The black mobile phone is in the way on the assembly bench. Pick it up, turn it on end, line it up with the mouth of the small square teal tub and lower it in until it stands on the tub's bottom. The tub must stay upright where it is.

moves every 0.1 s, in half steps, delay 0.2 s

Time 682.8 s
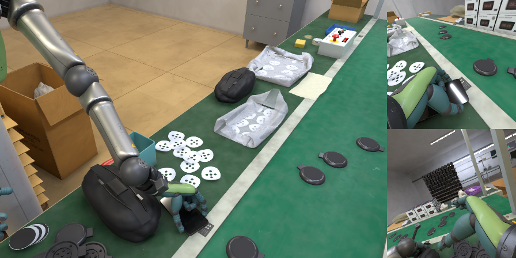C536 R415608336589533533543467416096t515488623i521606624m504606625r487607622l472604602e289635372 L503672375530587462420502441046t518496624i515415625m506456569r490460561l479460556e421602444

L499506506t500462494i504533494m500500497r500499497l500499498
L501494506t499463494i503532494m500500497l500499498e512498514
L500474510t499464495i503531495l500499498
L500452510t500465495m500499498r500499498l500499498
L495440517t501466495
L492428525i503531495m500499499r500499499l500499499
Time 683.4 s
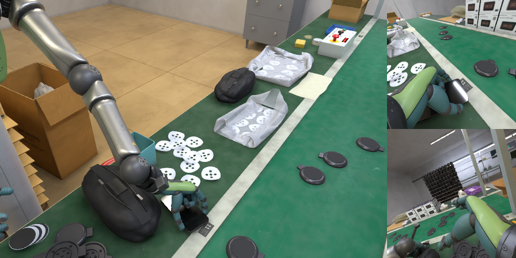C536 R415608336589533533543468416096t515488623i521606624m504606625r487607622l472604602e289635372 L503670377530588462420502440045t517495624i514414625m506456564r490459557l478459552e423602447

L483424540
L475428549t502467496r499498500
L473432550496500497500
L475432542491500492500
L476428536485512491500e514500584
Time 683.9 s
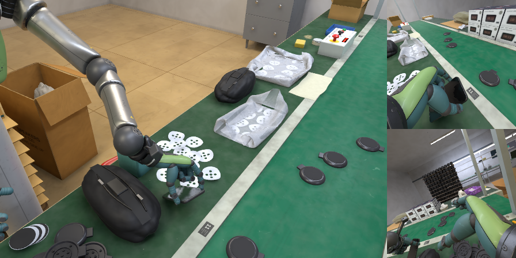C536 R415608336589533533543468416096t515488623i521606624m504606625r487607622l472604602e289635371 L499652385530588463420502440046t517495624i515414625m506455563r490458556l478458551e430605467

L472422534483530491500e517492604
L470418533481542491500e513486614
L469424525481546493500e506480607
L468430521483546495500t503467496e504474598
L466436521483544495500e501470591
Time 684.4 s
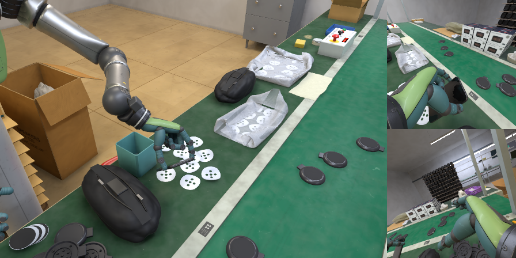C536 R415608336589533533543468416096t515488623i521606624m504606625r487607622l472604602e289635371 L491632395528579446410502456046t517495624i515414625m506455563r490457556l478458551e433604492

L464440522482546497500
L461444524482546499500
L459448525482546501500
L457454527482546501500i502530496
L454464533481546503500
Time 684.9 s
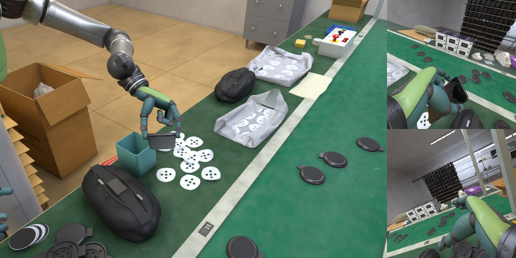C536 R415608336589533533543468416096t515488623i521606624m504606625r487607622l472604602e289635371 L480615400503568427400501496046t518495624i515414625m506455563r490457556l478458551e433596517

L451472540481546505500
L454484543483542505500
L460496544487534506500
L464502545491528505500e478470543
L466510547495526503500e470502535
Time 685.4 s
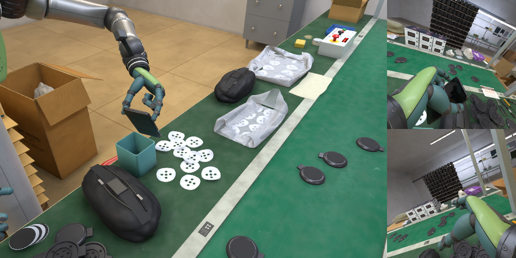C536 R415608336589533533543468416096t515488623i521606624m504606625r487607622l472604602e289635371 L466606409469555422407500537046t518495625i514413625m506455563r490457556l478458551e429582536

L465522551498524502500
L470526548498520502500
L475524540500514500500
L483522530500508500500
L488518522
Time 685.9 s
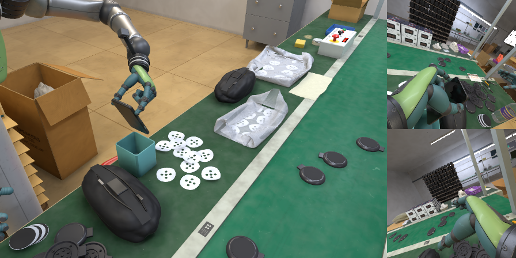C536 R415608336589533533543468416096t515488623i521606624m504606625r487607622l472604602e289635371 L455609422450550429418500557046t519495625i514413625m506455563r490457556l478458551e421580547

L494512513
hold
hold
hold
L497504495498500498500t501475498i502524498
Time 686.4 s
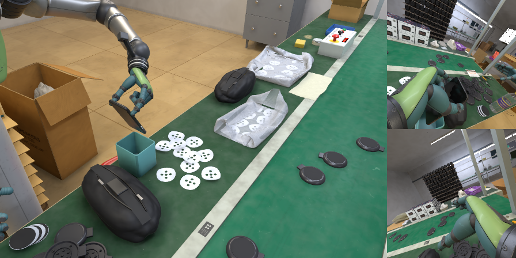C536 R415608336589533533543468416096t515488623i521606624m504606625r487607622l472604602e289635372 L452613428448550431420500560046t519495625i514413625m506455563r490457556l478458551e417580550

L493510493497498495500t501480499i502519499
L495518495t501484499i502516499
L498524498500500498500t501486500i502514500
L500528500t500488500i501512500
L502528502t500489500i501511500
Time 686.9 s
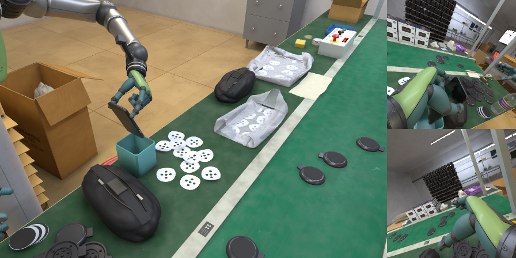C536 R415608336589533533543468416096t515488623i521606624m504606625r487607622l472604602e289635372 L451616427450550429420503559046t519495624i514413625m506455563r490457556l478458551e417582550

L502530502t500490500i500510500
L500532500i501509500
L500532500t500491500i501508500m500500501r500501500l501500501
L502532502r500501501
L500532502l501501501
